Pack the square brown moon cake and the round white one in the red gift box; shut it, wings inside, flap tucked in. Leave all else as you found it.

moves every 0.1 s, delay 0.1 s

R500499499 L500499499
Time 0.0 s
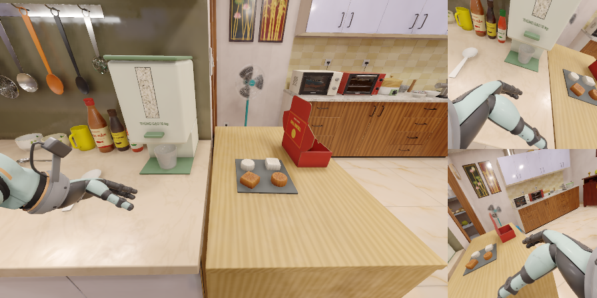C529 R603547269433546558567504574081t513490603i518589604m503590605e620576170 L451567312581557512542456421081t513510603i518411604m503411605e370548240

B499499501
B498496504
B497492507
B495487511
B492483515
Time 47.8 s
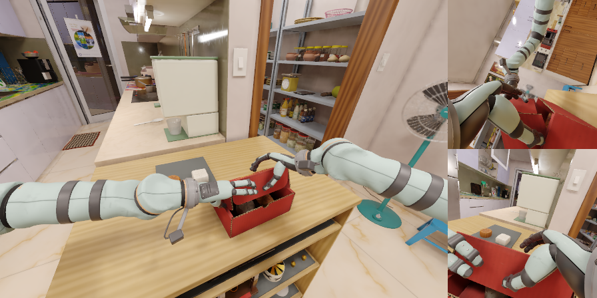C529 R527575342440580496468481593060t514502604i518575606m503575605e615556272 L510579324556571544421561502081t513505603i517411604m503411605e402547279

hold
Rt497506500
hold
hold
Rt498504500 Lt506502499
hold
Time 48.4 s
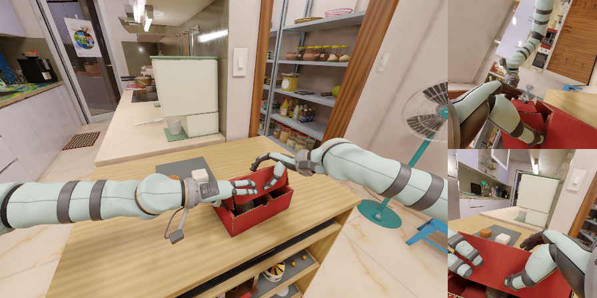C529 R527575342440580496468481593058t512505604i518575606m503575605e615556272 L510579324556570544421561502080t513504604i517411604m503411605e402547279

Lt505502499
hold
Rt499503500
Lt504502500
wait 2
Rt499502501
hold
R500500499501499500500t500502501
R500502499503497501500t500502500
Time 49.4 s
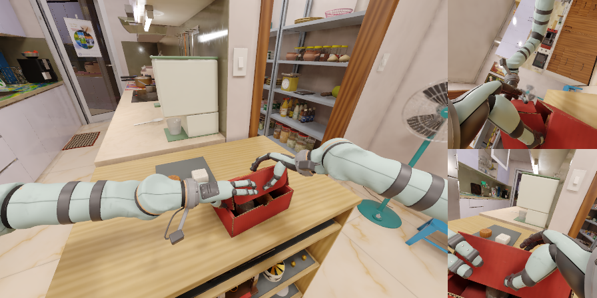C529 R527575342440580496468481593058t512504605i518575606m503575605e615555272 L510579324556570544421562502081t513504603i517411604m503411605e402547279

R501505499505494503500i500499500m500499500
R501507499506492503500t500507500i500495500m500497500
R501508497507492503500t499513500i500491500m500494500
R500508496508493503500
R500508494509493503500t497509499i500496500
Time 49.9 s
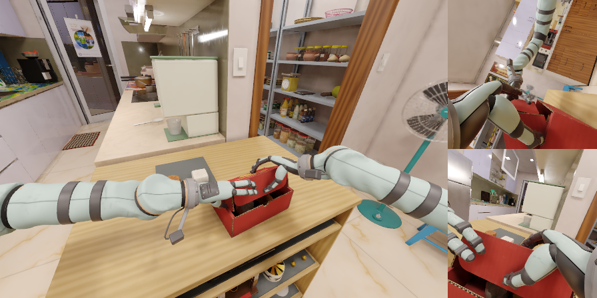C529 R528577341437578497459471587055t514506605i518571606m504576605e616561270 L510579324556570544421562502081t513504603i517411604m503411605e402547279

R500508493508493503500t497502499i500499500m500495500
R500507493507494503500t497499499i500500499m500496500
R500505494505495502500t498498500i500501500 Lt504502500
R499503494501498500500t498499500i500501500m501496500
R498502495496503499500t498499500m501496500
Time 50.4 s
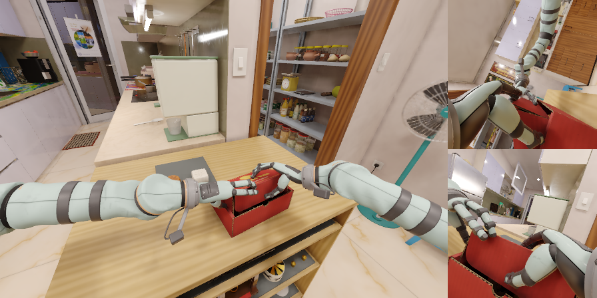C529 R528580338433574501453457577055t513507604i518572605m503576605e617569267 L510579324556570543421561502081t513504603i517411604m503411605e401547279

R496502495491507498500t499500500
R495503494488510497500i500501500m500496500
R496504493487512497500i500501500m500498500
R497504492487513496500t501501500m499499500
R497503491487513496500t501499500i500501500m499500500
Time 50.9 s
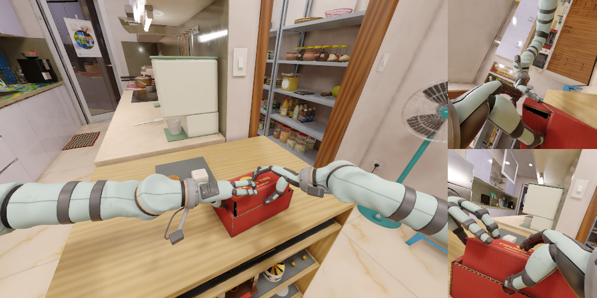C529 R527582336436577499464471588060t511504604i518573605m504579605e619561267 L510579324556570544421561502081t513504603i517411604m503411605e402547279

R498503490487512497500t500498500i500502500m499500500
R499504492487512497500t500497500i500503500m499500500
R499504494488512497500t500494500i500505500m499501500
R498505495491509498500t501493500i500508500m498504501
R499504497494505499500t501494500
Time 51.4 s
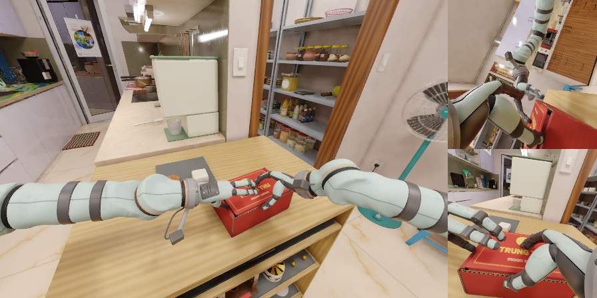C529 R526584332439579495485494599066t511502605i518576605m505584605e618555269 L510579324556570544421562502080t513504603i517411604m503411605e402547279

R499502498497502499500
hold
Rm497501501
Rm496501501
hold
hold
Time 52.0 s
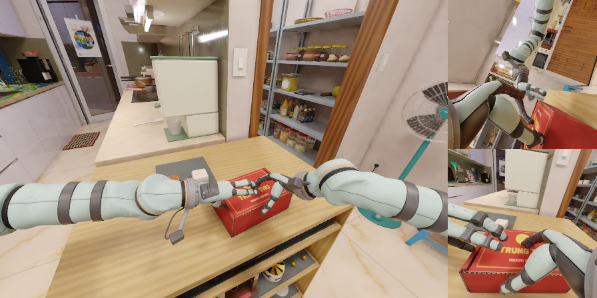C529 R526585332440580495490498599077t512496605i518583605m505587605e617555270 L510579325556570544421562503081t513504603i517411604m503411605e402547279

Rm495500500
hold
Rm495500500
Rm495500500
Rm495500500
hold
Rm494500501
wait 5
Rm495499500
hold
hold
R501500500 L500497500
R502495500 L499492499
R506487500498501501500m495499501 L498485496499500498500
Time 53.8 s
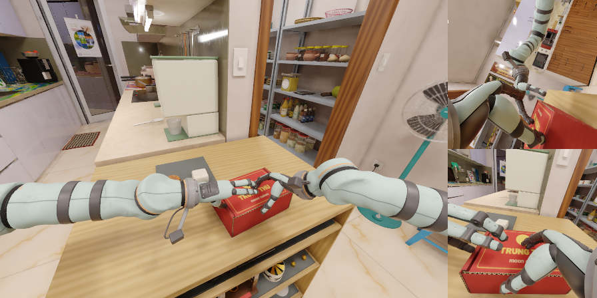C529 R526584331440580495490499599076t512496605i518583605m502586605e617554269 L510578324556570543421562502081t515505603i517411604m503411605e402547279

R509479499499502503500t500496500i500503500m497503501 L495477492499500497500t498503501
R514471498500503505500t500494499i500506499m503504500 L491470487498500495500t497504501
R519466497500505507500m505503500 L488467481496500494500t496503500
R525465497499507509500 L486465478495500492500t498502499
R528465497500507511500 L486465476494500491500
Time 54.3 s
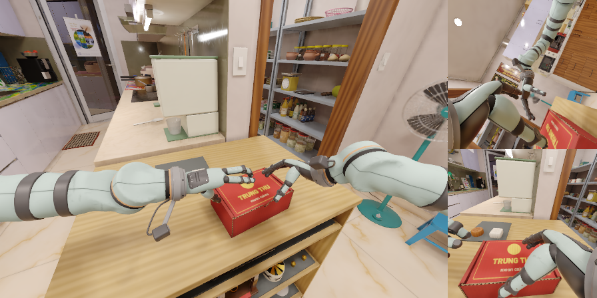C529 R534570331433574498496499600081t512490603i518588604m502589606e621548263 L506564317562567540427568499081t514509604i517411604m503411605e396541274

R526469498500507510500 L486469478494501492500
R522474498500506509500 L488473481496501493500
R516480498500504507500 L492480486497501494500
R510487499500503504500 L495488491498500496500
R504494499 L497494496499500498500
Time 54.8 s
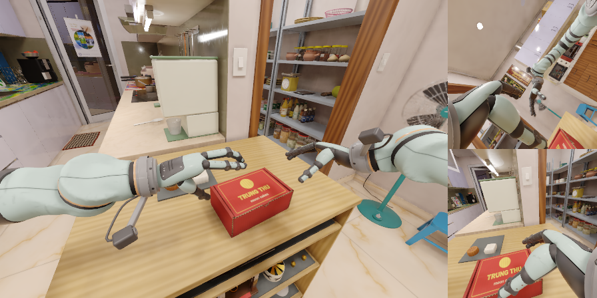C529 R545556331422562506507500600081t512490603i518589604m503589606e627541251 L500550308570562535436576494081t513510603i517411604m503411605e387539265

R501498499
hold
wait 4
R500499498
hold
hold
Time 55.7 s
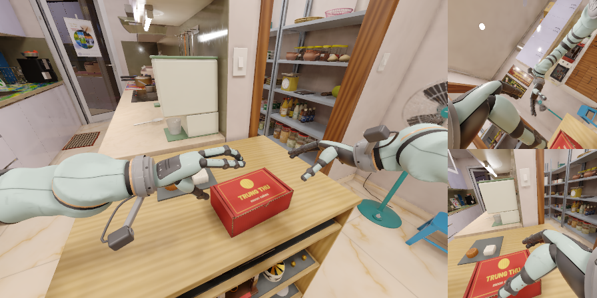C529 R546556331422562506508500600081t512490603i518589604m503589606e628540249 L500549307571561534437577493081t513510603i517411604m503411605e386539264

hold
hold
hold
hold
hold
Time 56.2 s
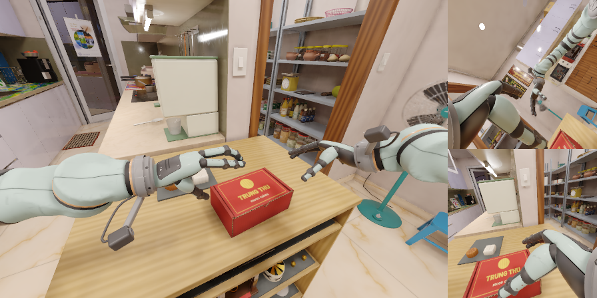C529 R546556330422562506508500600081t512490603i518589604m503589606e628540249 L500549307571561534437577493081t513510603i517411604m503411605e386539264

hold
hold
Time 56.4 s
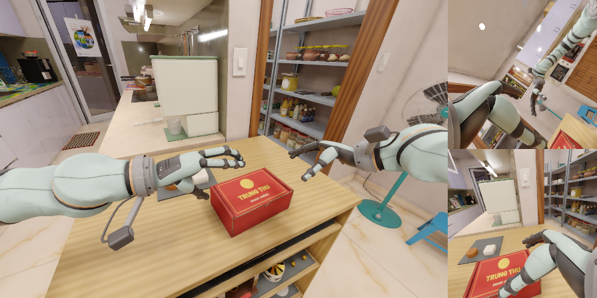C529 R546556330422562506508500600081t512490603i518589604m503589606e628540249 L500549307571561534437577493081t513510603i517411604m503411605e386539264

hold
hold
hold
hold
hold
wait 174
done
